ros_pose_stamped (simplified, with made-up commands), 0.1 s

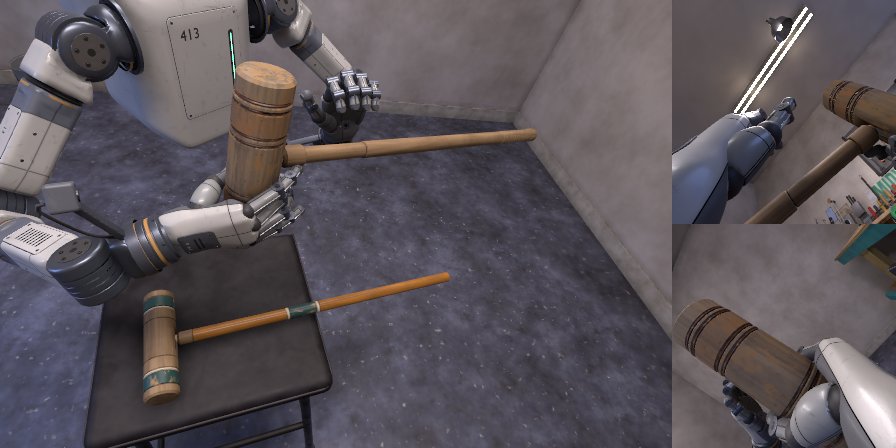R 392 -129 957, -32 94 15, 95 30 11, 33, tips 15 28 122, 19 93 126, 3 59 124, -12 74 122, -28 103 103. L 428 2 971, 82 -55 17, 21 2 -98, 0, tips 65 -96 79, 23 -81 105, 5 -84 111, -13 -78 106, -32 -69 91. Camera 671 -355 1245, -38 56 -73, 75 66 12
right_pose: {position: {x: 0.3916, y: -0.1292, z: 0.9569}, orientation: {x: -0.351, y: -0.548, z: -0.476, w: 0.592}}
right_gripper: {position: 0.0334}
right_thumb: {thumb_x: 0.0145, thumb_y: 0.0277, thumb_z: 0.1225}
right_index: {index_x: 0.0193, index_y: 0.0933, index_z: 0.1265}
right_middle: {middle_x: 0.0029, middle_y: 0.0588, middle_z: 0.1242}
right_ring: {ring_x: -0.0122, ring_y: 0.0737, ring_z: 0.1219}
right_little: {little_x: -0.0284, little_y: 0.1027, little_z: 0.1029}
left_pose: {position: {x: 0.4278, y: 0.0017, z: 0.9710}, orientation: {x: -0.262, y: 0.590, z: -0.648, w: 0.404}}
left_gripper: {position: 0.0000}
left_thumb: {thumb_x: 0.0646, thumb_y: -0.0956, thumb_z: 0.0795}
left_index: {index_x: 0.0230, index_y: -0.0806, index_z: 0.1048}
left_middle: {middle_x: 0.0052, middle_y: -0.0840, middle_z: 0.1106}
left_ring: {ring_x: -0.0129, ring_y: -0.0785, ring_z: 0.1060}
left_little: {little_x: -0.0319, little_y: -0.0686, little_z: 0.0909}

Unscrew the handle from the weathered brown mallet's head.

right_pose: {position: {x: 0.3912, y: -0.1290, z: 0.9582}, orientation: {x: -0.346, y: -0.547, z: -0.480, w: 0.592}}
right_gripper: {position: 0.0182}
right_thumb: {thumb_x: 0.0128, thumb_y: 0.0437, thumb_z: 0.1185}
right_index: {index_x: 0.0219, index_y: 0.0871, index_z: 0.1275}
right_middle: {middle_x: 0.0042, middle_y: 0.0486, middle_z: 0.1200}
right_ring: {ring_x: -0.0122, ring_y: 0.0738, ring_z: 0.1219}
left_pose: {position: {x: 0.4225, y: 0.0302, z: 0.9597}, orientation: {x: -0.292, y: 0.536, z: -0.666, w: 0.428}}
left_thumb: {thumb_x: 0.0637, thumb_y: -0.0956, thumb_z: 0.0803}
left_index: {index_x: 0.0229, index_y: -0.0805, index_z: 0.1048}
left_middle: {middle_x: 0.0052, middle_y: -0.0841, middle_z: 0.1106}
left_ring: {ring_x: -0.0128, ring_y: -0.0788, ring_z: 0.1062}
left_little: {little_x: -0.0320, little_y: -0.0687, little_z: 0.0909}
